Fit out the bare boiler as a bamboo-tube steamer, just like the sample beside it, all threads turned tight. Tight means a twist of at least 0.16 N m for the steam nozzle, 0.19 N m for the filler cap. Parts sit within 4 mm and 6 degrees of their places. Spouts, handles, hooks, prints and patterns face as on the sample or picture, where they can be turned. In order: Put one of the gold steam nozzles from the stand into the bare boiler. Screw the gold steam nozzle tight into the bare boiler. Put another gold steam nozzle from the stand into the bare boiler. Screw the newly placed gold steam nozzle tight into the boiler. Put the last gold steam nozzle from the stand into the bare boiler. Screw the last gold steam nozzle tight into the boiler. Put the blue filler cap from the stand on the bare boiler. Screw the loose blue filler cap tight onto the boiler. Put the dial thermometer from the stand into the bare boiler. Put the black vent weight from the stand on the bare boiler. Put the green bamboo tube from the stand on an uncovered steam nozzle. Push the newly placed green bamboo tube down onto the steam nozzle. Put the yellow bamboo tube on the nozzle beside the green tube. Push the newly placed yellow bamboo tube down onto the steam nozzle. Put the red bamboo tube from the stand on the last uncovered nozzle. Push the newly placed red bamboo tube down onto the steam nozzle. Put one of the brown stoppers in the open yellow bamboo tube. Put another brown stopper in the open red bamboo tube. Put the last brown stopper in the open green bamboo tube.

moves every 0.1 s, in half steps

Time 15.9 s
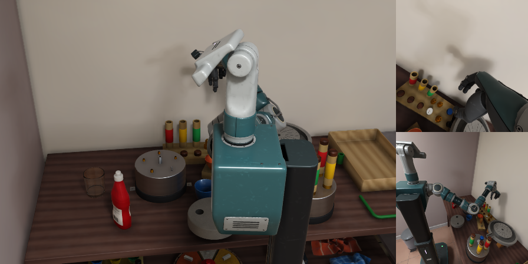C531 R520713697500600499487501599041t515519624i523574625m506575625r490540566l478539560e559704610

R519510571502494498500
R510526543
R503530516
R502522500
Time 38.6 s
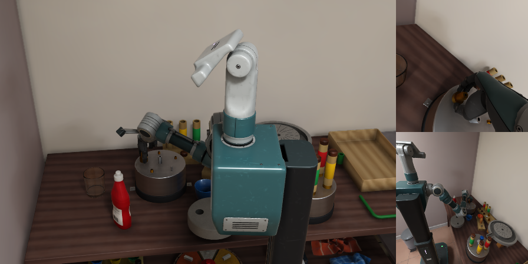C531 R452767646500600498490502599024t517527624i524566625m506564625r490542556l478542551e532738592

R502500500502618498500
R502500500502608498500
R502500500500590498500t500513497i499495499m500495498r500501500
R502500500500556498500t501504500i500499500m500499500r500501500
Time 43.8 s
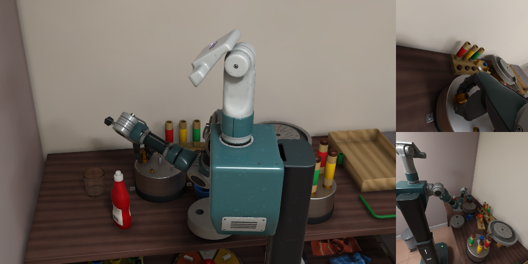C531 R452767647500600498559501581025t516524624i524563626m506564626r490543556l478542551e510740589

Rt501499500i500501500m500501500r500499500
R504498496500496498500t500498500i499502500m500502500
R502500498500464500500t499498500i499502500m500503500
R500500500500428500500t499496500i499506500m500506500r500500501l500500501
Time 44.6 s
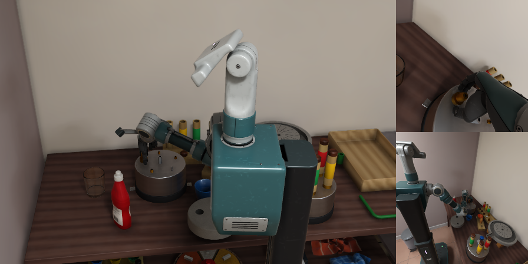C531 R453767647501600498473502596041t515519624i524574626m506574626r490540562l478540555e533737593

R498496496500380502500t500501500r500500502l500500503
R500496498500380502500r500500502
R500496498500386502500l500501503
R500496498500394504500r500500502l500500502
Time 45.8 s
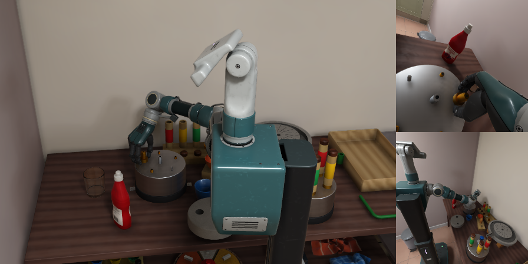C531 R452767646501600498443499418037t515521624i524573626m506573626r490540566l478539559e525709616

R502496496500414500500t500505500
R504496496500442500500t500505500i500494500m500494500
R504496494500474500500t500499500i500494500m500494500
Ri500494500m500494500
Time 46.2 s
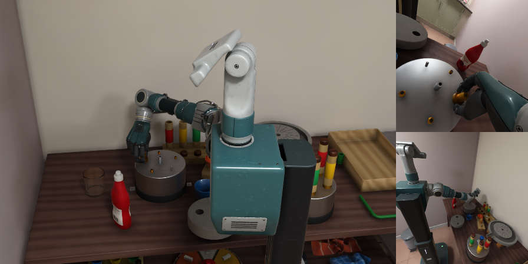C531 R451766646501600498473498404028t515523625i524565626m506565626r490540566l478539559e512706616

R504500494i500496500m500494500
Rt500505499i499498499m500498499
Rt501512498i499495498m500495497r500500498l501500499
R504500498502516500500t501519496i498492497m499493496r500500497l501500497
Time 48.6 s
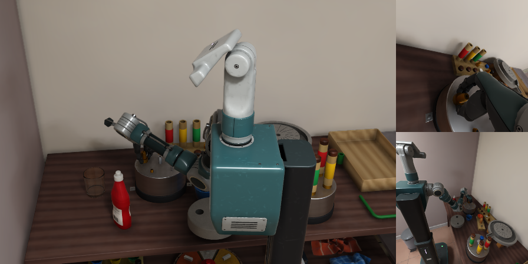C531 R452767647500600499556501583024t510525624i525562625m507565626r490542556l478542551e510741587

Rt503499500i500502500m499500500
Rt502499500i500502500m499500499
R502500498500482500500t501499500i500502500m500501499
R500500500500448500500t500498500i500502500m500503500e555500515
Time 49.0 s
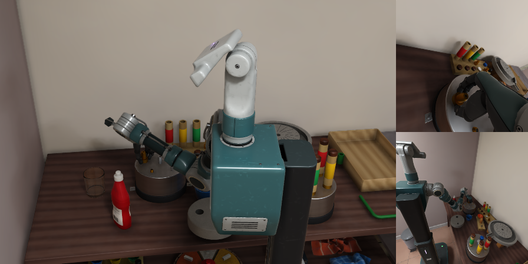C531 R452767646501600498553501585029t513522624i525566625m506565625r490542556l478542551e509741587

R500498500500414500500t501494500i499510500m500510500r500498502l500499501
R502496500500392502500t502494500i499508500m500508500r500498506l500499503
R502496500500382502500t502497500r500500505l500499504
R500496498500380502500t501501500r500500503l501498506e615464531
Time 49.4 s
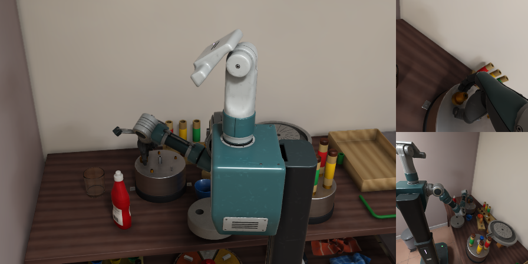C531 R453768647502600498482502598042t514517624i524574626m506574625r490541561l478541554e528740590

R498496498502380502500t501503500r500500502
R498496498500380502500r500500502l501499504
R500494498500382502500r500500502
R500494498500388502500r500500502
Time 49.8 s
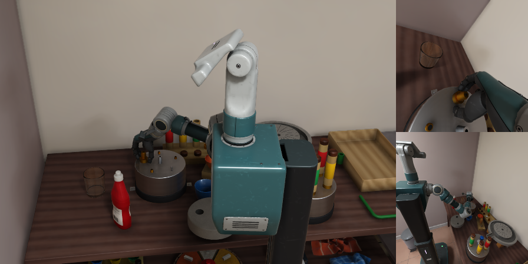C531 R453767647502600498416503555039t515520624i524574625m506574625r490541563l479539559e545728599

R498494498500392504500r500500502e510444547
R498496498500392504500
R498496498500392502500r500500502
R498496496500388502500r500499501
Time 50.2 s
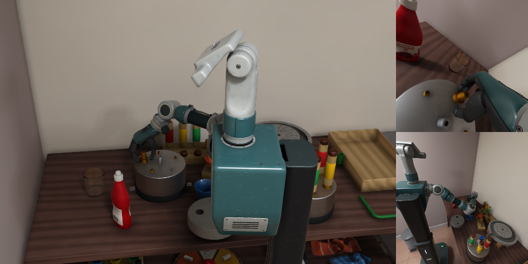C531 R453767647502600499401502484039t515520624i524574625m506574625r490541566l479539559e544718608

R498498494498386500500
R498498494498388502500
R498496496500394502500i500499500m500499500
R502496496500400502500t500504500i500495500m500495500
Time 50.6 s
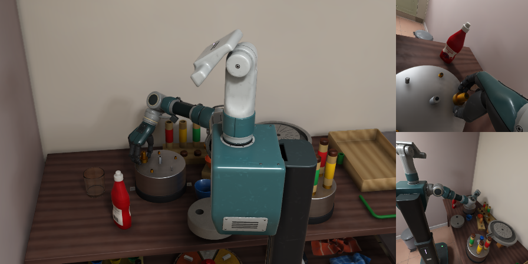C531 R452767646501600498440499420039t515520624i524574625m506573625r490540566l479539559e526710615

R504496496500408500500
R504496496500436500500t500504500i500495500m500495500
R502496496502470500500t500504500i500495500m500495500
R504498494502492500500t500499500i500495500m500495500
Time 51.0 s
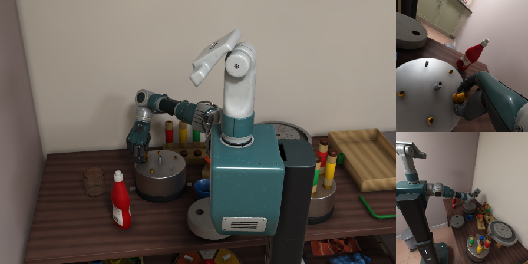C531 R451767646500600499473499404028t515524624i524567626m506566625r490540566l479539559e512707616

Ri500494500m500495500
Ri500494500m500495500
Rt500505499i500498499m500498499
R504498498500502500500t501513498i499495498m500496498r500500498l500500498
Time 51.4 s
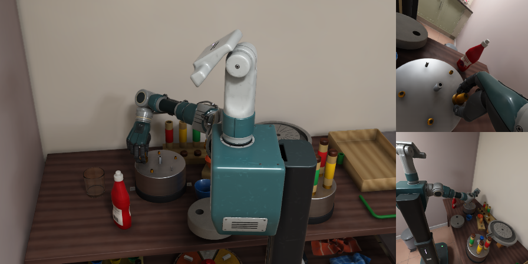C531 R451767646501600499473499404026t515522624i524564626m506563625r490540566l479539559e512707616

R504500498500524500500t502521495i498492497m500493496r500500497
R502500498500554500500t502524493i498489496m499489495l501500497
R502500496500578500500i498488496r500500497
R502498498500588500500t504523493i498488496m499487495r500500497l501501498e591526486
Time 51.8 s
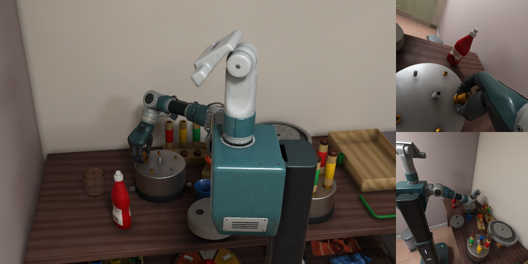C531 R452767646501600498440499420022t511526623i524561625m506565625r491540562l479539556e522708616

R500498500502588502500t507522494m499486495l500500498
R498498504502582502500t510522494i498491497m499484494r500500497l500500498
R498496504502574502500
R496496506502568502500t514522494m500483493r500501497l500501498
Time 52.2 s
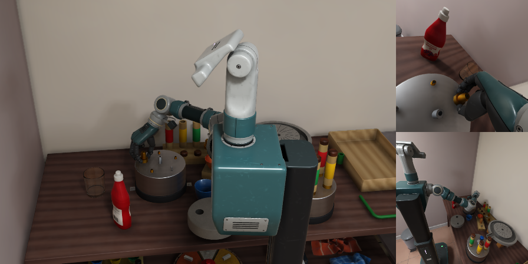C531 R452767646501600499408500462021t508527623i525562625m505564625r491540559l479540554e537714612

R500498502500548502500
Rt514522493i497488496m500487494l500501498
Rt515522493r499501499
hold
hold
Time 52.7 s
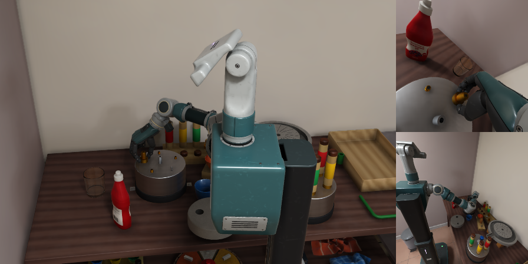C531 R452767647500600498403500476021t509527623i525563625m506562625r490541557l479541552e542716610

R504498494500522498500t516525492i496484495m500487494r500501499l500501499
R504498494500540498500t517527491i496483494m500486494e524500493
R504498494500534500500t518528490m499486493r500501499
R504498496t521528490m499485493r500501499
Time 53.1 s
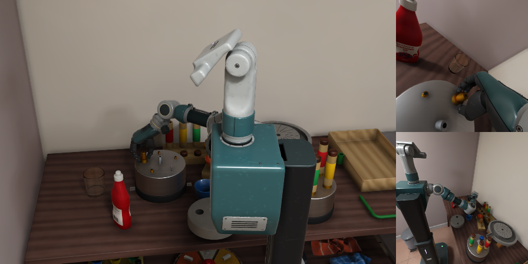C531 R452767648500600499400500494019t508528623i525564626m506560624r490542556l478542551e545716609

R504498490500504500500i496481493m499489495
Ri496480492m500491496
Rt519527489
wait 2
R505498486498502498500t511514497i497489497m500496498
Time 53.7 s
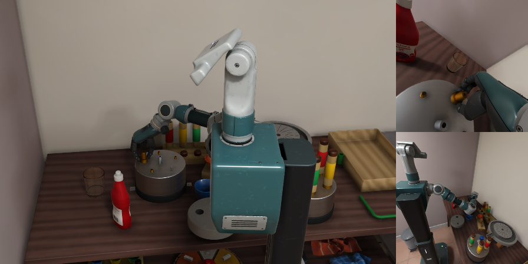C531 R452767648500600499400500495018t510529623i525564626m506558624r490543556l478542551e546716609

Rt500499500i500499500m500499500
Ri500501500m500501500
Rt501499500i500501500m500501500
Rt502499500i500502500m500501500
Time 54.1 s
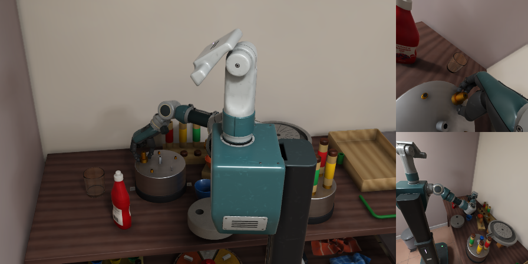C531 R452767647500600499400500496024t508526623i525566626m505562625r490543556l478542551e546716609

R502500494500500500500t502499500i500502500m500501499
Rt504493500i500508499m500509499r500500503l500499503
Rt506491500i499508499m501513499r500499504
Rt505494500m501513500r500498507l501498506
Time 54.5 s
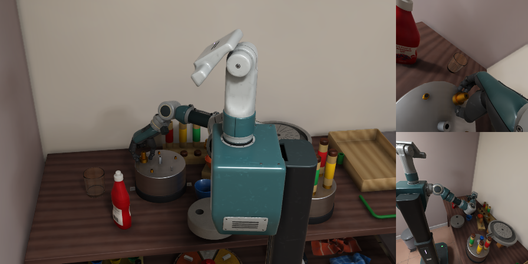C531 R452767646500600499400500497037t512520624i525573625m505571624r490542558l478541553e546716608

Rt503499501i499502500m501505501l500499504
Rm500500501r500500504l500500503
R500500500m500498501r500500502l500500502
R498498500r500500502
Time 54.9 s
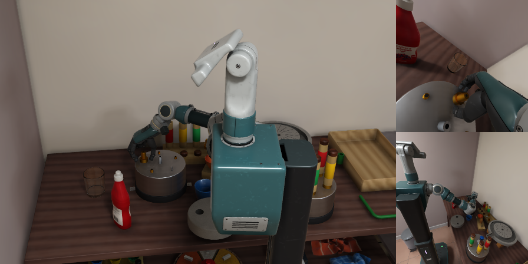C531 R452767647500600499400500496042t515519625i524575625m506575625r490541564l478540557e546716608

Rm500499500
Rr500500502l500500501
Rr500499501
hold
R502488496
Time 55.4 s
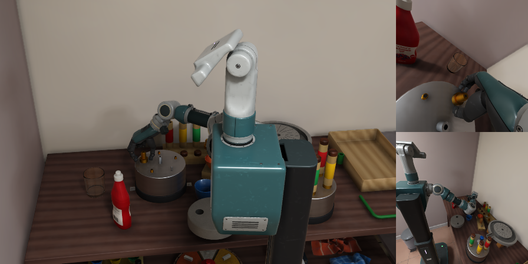C531 R452767647500600499400500496041t515519625i524575625m506575625r490540566l478540559e545716609

R502470496l501499501
R502450498500502500500
R502438498500504500500
R516436505500510500500
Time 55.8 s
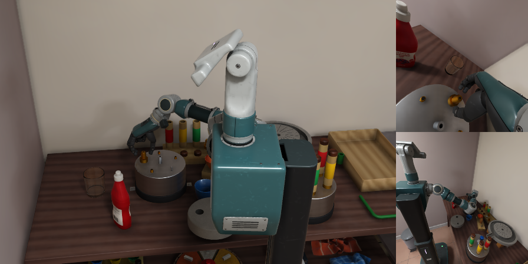C531 R452759647500600499400500498041t515519625i524575625m506575625r490540566l479539560e546714610

R541440518500518500500
R569458533500524500500
R588488544500526500500
R598514549500524500500
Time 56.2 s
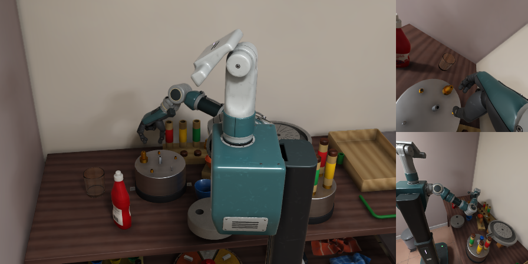C531 R463751653500600499401500512041t515519625i524575625m506575625r490540566l479539560e554714607

R600524551500522498500e543510472
R600524551500522498500e539504476
R598522551500522498500
R598522551500522500500
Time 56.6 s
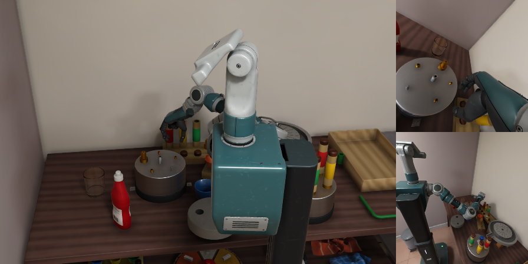C531 R484756664500600498404501528041t515519625i524575625m506575625r490540566l479539560e562716601

R598522551500522500500
R598522551500522500500
R598524551502522498500
R598522551502522498500
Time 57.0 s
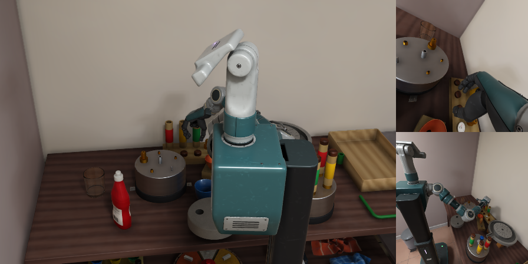C531 R503760674500600498409501542041t515519625i524575625m506575625r490540566l479539560e567717597

R596522551500522498500
R596522551500524500500
R596522551500524500500
R590528546502522498500
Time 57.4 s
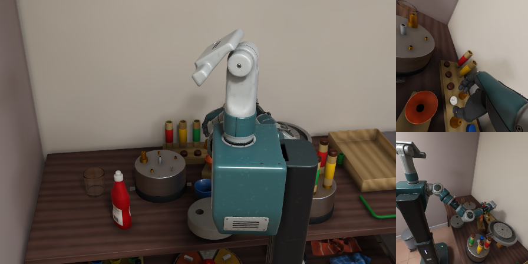C531 R523765685499600498417501556041t515519625i524575625m506575625r490540566l479539560e568716596

R578536540502520498500
R555544529502516498500
R527544513500510498500
R506532502
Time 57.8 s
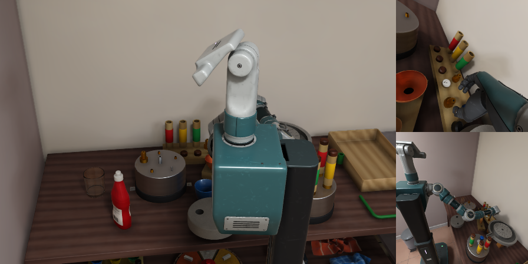C531 R535774691499600498424501565041t515519625i524575625m506575625r490540566l479539560e566717598

hold
hold
R498498496
hold
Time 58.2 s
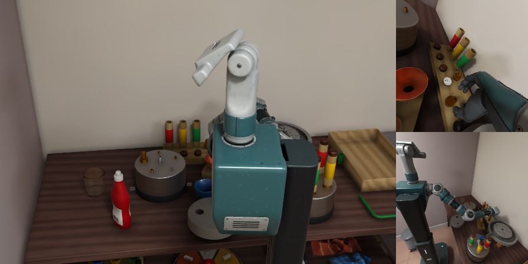C531 R535776691500600498424501565041t515519625i524575625m506575625r490540566l479539560e565717598

hold
hold
R494498496
hold
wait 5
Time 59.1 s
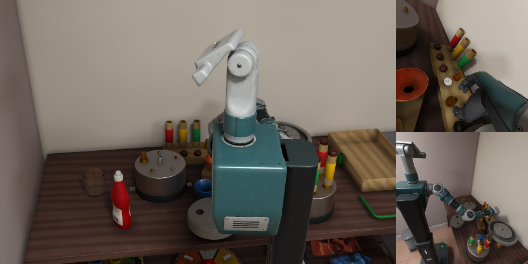C531 R535776691500600498424501565041t515519625i524575625m506575625r490540566l479539560e565717598

R496516498500502500500
R496534498
R498550498
R498550496
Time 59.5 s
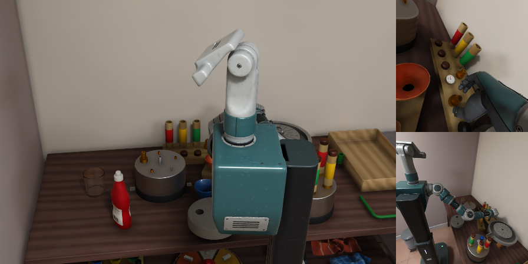C531 R535783691500600498425501566041t515519625i524575625m506575625r490540566l479539560e563719598

R498542496
R498528496t500503500i500497500m500497500
R498514498502502500500t500506500i500495500m500495500
R498504498i500495500
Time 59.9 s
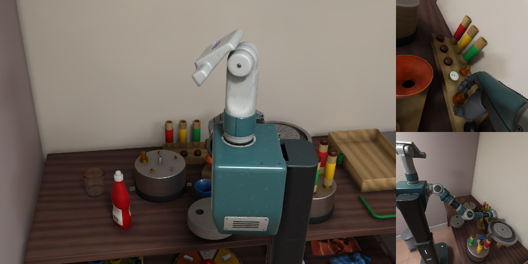C531 R535788691499600498425501566034t515522625i524571625m506571625r490540566l479539560e560721599

Rt500505500i500495500m500495500
Rt500505500i500495500m500495500
Rt500505500i500495500m500495500
Rt500501500i500499500m500495500
Rt500505498i500498499m500499499
